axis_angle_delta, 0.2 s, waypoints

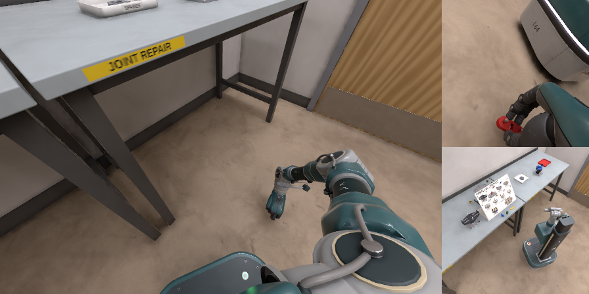R 299 -385 55, 1 1 -100, -76 65 0, 13, tips 15 31 124, 24 59 125, 6 60 125, -10 43 56, -22 42 51. Base. Camera 124 -31 907, 61 -23 -76, -36 -93 0

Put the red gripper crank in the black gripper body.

position: 0.0 0.0 2.9; gripper: 0.0; thumb: 0.2 1.5 -0.4; index: -0.1 -0.7 -0.2; middle: 0.0 -0.6 -0.3; ring: 0.0 0.0 0.0; little: 0.1 -0.1 0.1
base: 0.0 0.0 0.0
